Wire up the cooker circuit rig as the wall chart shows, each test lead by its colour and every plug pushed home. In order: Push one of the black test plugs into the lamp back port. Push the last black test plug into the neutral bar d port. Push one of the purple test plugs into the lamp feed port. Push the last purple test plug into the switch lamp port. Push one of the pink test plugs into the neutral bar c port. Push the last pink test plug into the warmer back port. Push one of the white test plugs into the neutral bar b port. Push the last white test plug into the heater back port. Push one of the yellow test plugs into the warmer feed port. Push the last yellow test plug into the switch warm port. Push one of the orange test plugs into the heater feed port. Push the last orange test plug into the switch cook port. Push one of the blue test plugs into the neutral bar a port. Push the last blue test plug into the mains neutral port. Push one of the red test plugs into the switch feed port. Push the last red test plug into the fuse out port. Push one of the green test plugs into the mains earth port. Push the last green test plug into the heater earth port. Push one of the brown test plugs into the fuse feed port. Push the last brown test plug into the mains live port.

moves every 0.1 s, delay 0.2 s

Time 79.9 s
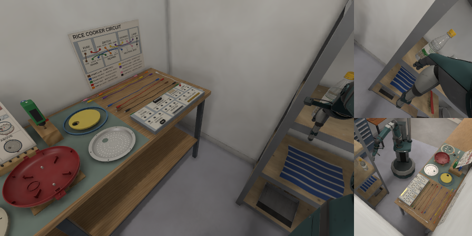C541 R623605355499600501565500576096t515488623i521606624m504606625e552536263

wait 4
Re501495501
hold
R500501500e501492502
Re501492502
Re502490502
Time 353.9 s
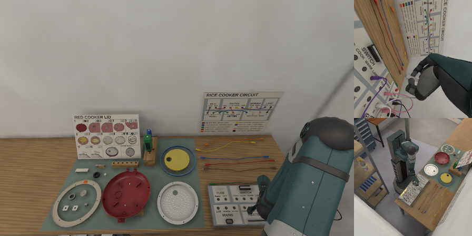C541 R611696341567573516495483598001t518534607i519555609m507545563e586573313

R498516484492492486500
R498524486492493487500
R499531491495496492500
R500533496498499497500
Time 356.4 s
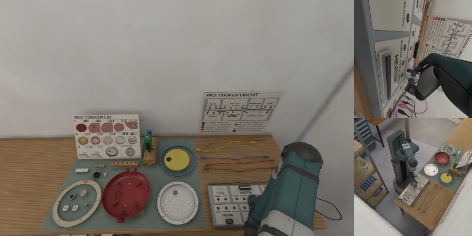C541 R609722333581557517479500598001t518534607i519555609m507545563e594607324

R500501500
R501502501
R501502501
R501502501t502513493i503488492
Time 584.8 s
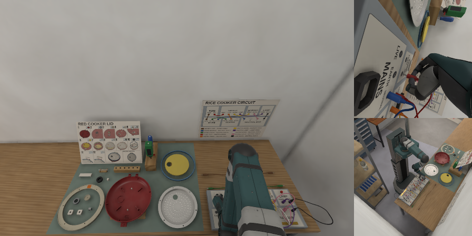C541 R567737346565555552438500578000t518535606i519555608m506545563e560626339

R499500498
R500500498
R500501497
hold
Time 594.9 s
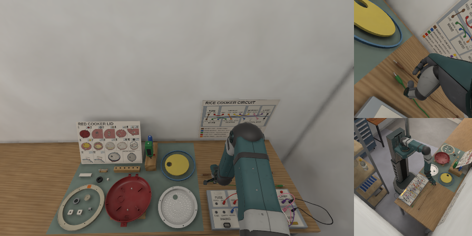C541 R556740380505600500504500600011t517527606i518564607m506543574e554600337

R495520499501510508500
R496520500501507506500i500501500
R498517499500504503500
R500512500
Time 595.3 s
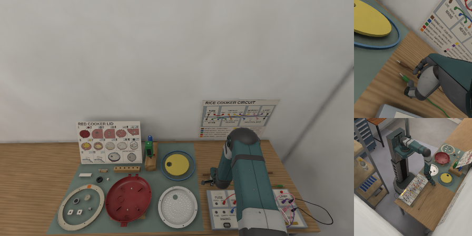C541 R554748380494600501518500598012t517528607i517566608m506543575e554608339

R500506500
R500502500
hold
Rt500505500i500495500
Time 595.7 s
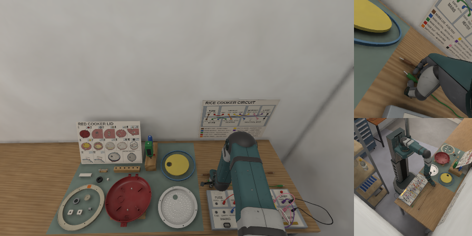C541 R553751379493600501519500598012t517528607i517566608m506543575e554611339

hold
Ri501495500
Ri501495500
Ri501495500
Rt500501500i500495500
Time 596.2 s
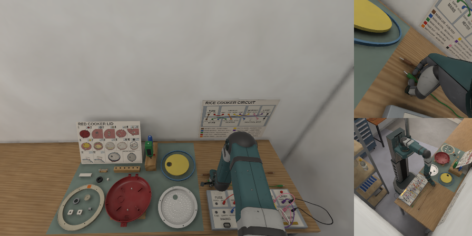C541 R553751379493600501519500598005t517533607i518561608m506543575e554611339

Rt500503500i500495500
Ri500497500
Rt501500499i501499499m500500499
Rt501500498i501498498m500500497
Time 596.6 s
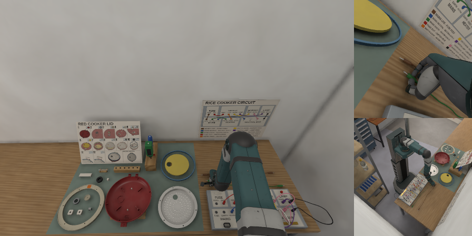C541 R553751379493600501519500598001t517534607i518556609m506543575e554611339

Rt501502498i501497498
Ri500497499m500500497
Rm500500497
hold
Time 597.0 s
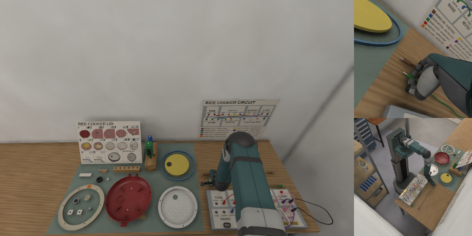C541 R553751379493600501519500598001t518534606i519556608m506543572e554611339

Rm500500498
Rt500502499
R500500500500501500500
R501500500501504503500
R501500500502507505500
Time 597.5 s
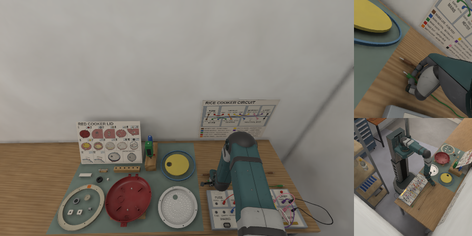C541 R553751379493600501519500598000t518534606i519556608m506543569e554611339

R500501499503511508500
R500501499503514510500
R500501499504515511500
R500501499505515511500
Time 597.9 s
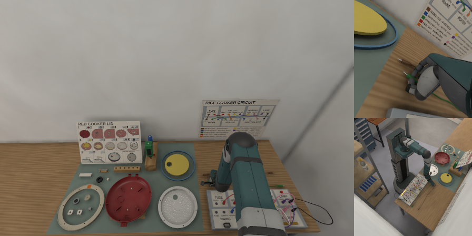C541 R553751380485599506531499595000t518534606i519556608m506543569e555612339

R500501499506515512500
R501501499506515512500
R501502499507514512500
R500502499508513511500
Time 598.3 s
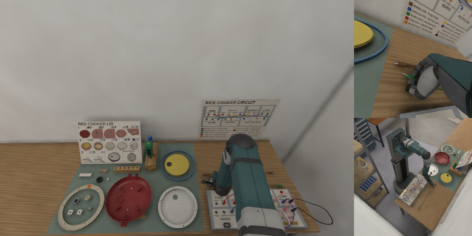C541 R553751380471594518551500586000t518534606i519556608m506543569e556615340

R500502499510513511500
R500502499510512512500
R500502499511511511500
R500502499511510510500
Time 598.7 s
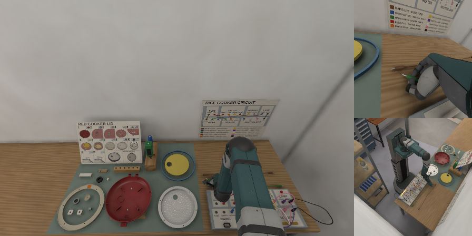C541 R552751380461585535567500574000t518534606i519556608m506543569e556621340

R500502499509507508500
R500502500506505506500
hold
hold
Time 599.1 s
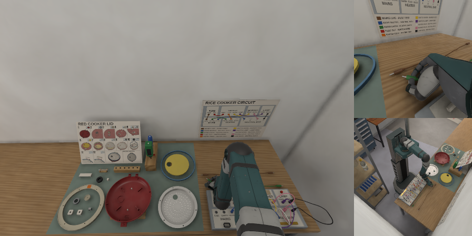C541 R552751381456574551575500566000t518534606i519556608m506543569e556627340

hold
Rt500506498i501492496
Rt501513493i503486491m500501499
Rt502520488i504480485m500501498
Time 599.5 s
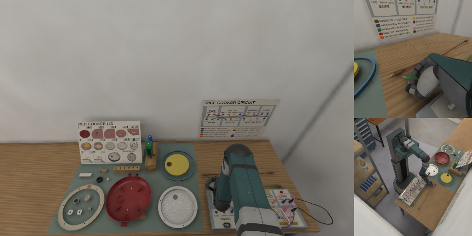C541 R552751381455572553576500564000t518534606i519556608m506543569e556627340

Rm500500497
Rt502521488m500500497
Ri504480485m500500497
hold
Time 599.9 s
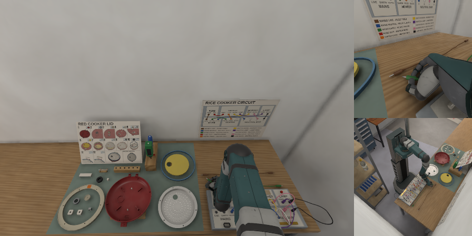C541 R552751381455572553576500564000t518534606i519556608m507544566e556627340

hold
Rm500501498
hold
hold
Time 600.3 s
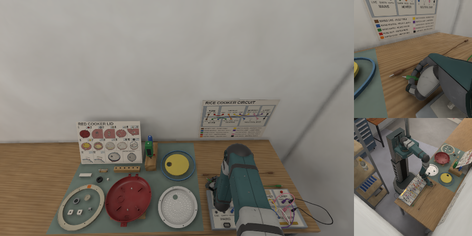C541 R552751381455572553576500564001t518535607i519556608m507545563e556627340

R500500501
R501492501501499498500
R501483503503498496500
R500477505506495492500
R499476508508493488500
R499475509509492486500
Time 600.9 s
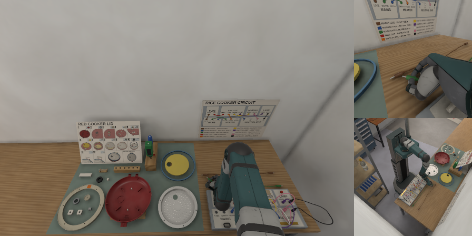C541 R552746381457572554575496566001t518535607i519556608m507545562e556623340

R499475509509492485500
R499475509510493484500
R499476509510493484500
R499476510510494484500
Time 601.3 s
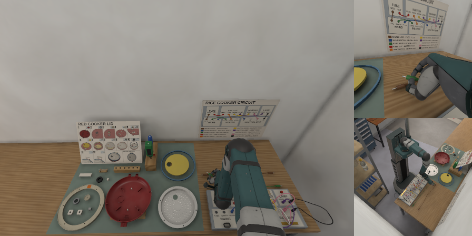C541 R553736385466574558564473572001t518535607i519556608m507545562e556619340

R498476509510494484500
R498476509510495484500
R499476509510496484500
R499476509510496484500
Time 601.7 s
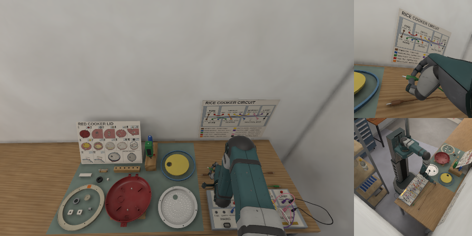C541 R553726389477572566548449572001t518535607i519556608m507545562e555616340

R498476509510497484500
R498474510510497483500
R499473510509498483500
R499471511509498483500
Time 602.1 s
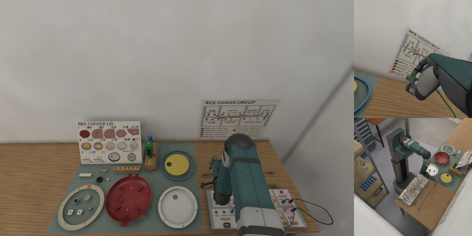C541 R553715393490566575529430565001t518535607i519556608m507545562e553613340

R499470512509499483500
R498468513509499483500
R498467513509500483500
R498465513509500483500
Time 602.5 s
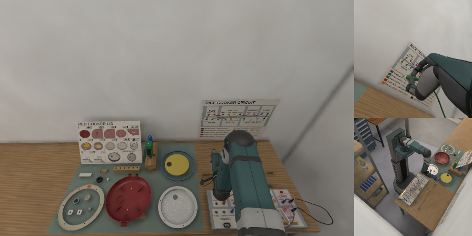C541 R553703398504557582509418556001t518535607i519556608m507545562e552607339

R498464514509501482500
R499465515509502482500
R499465515509502483500
R498464515509503483500
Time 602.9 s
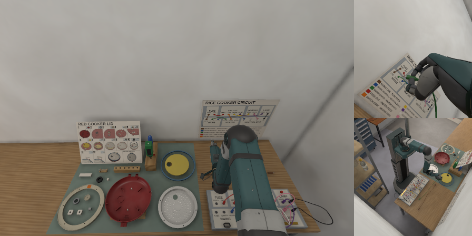C541 R553687404517543589487412546001t518535607i519556608m507545562e551600338

R499464514508504483500
R502465512508505483500
R507466508507506483500
R517469501505508484500
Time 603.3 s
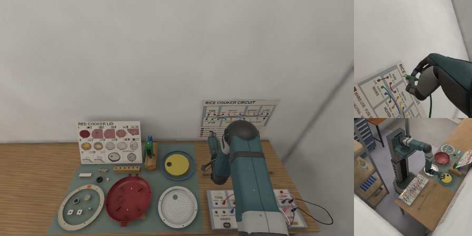C541 R553672411531526592467413536001t518535607i519556608m507545562e549593336

R527471494503510485500
R533472489501512485500
R536474487500512485500
R539482485499513487500
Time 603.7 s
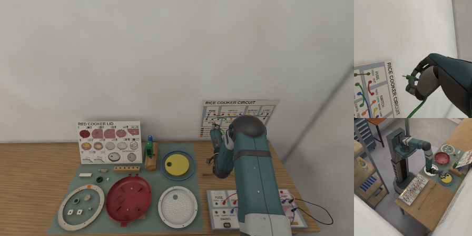C541 R562658410546512588452420536001t518535607i519556608m507545562e553584332

R542491482497512490500
R545503478496512494500t503522486
R547511474495511497500
R548516473495511499500
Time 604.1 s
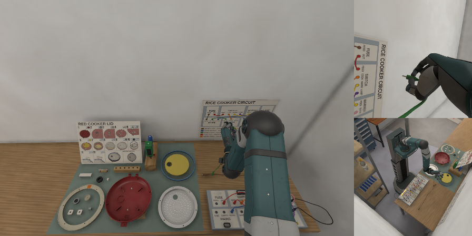C541 R578652403562505578446431548001t518535607i519556608m507545562e561579328

R548517473495511500500
R545520471493511500500
R542522469492511501500
R534526466490510502500
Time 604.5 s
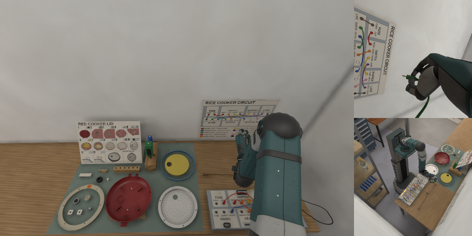C541 R598659391574509567454435561000t518535607i519556608m507545562e572581326

R526531463488508503500
R514535461486506504500
R503537461485505505500
R496538462485503506500
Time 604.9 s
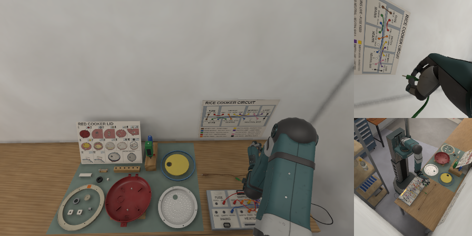C541 R610671376581521554464445575000t518535607i519556609m507545562e580584324

R493539463484502506500
R489539463484501505500
R486538463483500504500
R481535463483499502500
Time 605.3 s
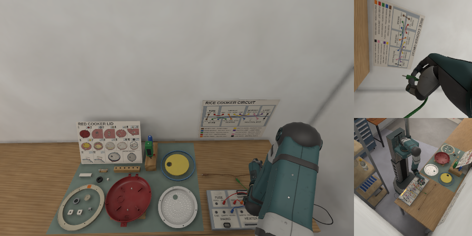C541 R608688360581539544471460587000t518535607i519556609m507545562e583589325

R477533463483497500500
R473531463483494498500
R472531466483493496500
R478534473487494497500
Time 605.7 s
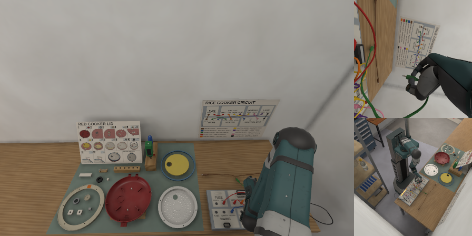C541 R599703345579549536469482593000t518535607i519556609m507545562e583597328

R485537482491495498500
R492538491495497499500
R497536496
R499528499
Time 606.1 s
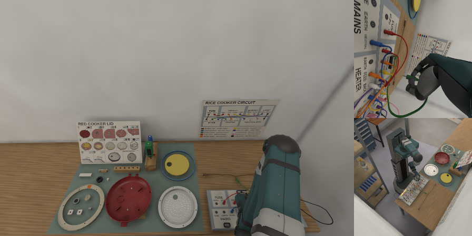C541 R590717334578552534461499592000t518535607i519556609m507545562e582612332

R500520500
R500510500
hold
R500500500
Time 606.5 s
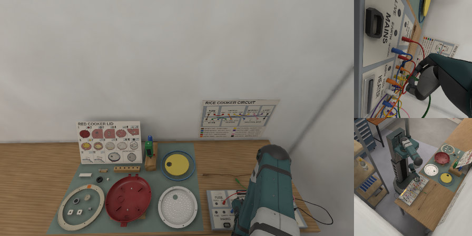C541 R590728334578552534460500592000t518535607i519556609m507545562e582622332

hold
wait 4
R499509501499500502500
R499518502498501503500
R499519501498501503500
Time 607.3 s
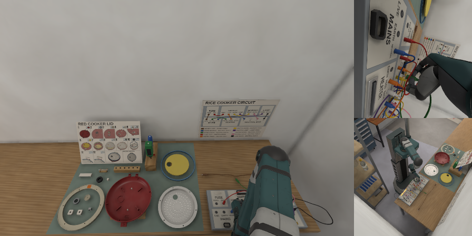C541 R590729334578552534460500592000t518535607i519556609m507545562e582622332

R499514501499501503500
R499509501
R500506501
R501504500
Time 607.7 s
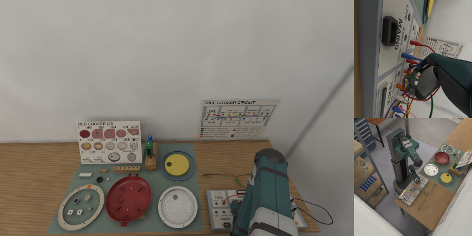C541 R589736335576556532461499592000t518535607i519556609m507545562e581626333

hold
R501502499
hold
R501501498
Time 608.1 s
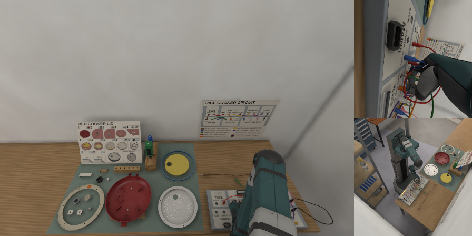C541 R589737334576557533461499592000t518535607i519556609m507545562e581627333

R501501498
R501501498
R501501498
R501502499
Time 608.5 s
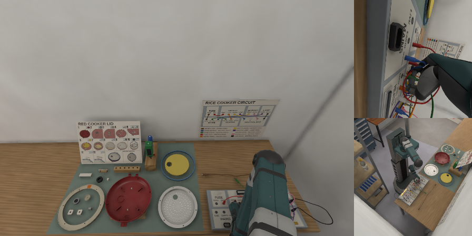C541 R588737334576557532461499592000t518535607i519556609m507545562e581628332

R501502500
R501503501
hold
R502502501
